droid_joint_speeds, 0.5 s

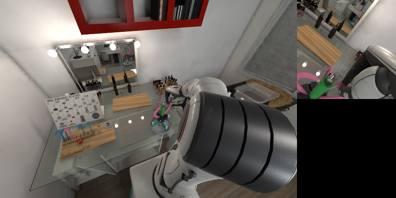R joints 42 -9 132 42 43 -93, 475 -205 315, 10 2 -100, 99 4 10, 0, tips 22 57 176, 23 76 178, 9 64 89, -15 61 79, -31 60 72. Torso joints 558. Base. Camera 18 128 873, 68 -25 -69, -34 -94 0

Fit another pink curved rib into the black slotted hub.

[-0.02, -0.01, 0.03, 0.03, -0.06, 0.04, 1.00, 0.000, 0.000, 0.000, 0.000, 0.000, 0.000, 0.000, 0.000, 0.000, 0.000, 0.000, 0.000, 0.000, 0.000, 0.000, 0.000, 0.000, 0.000, 0.000]
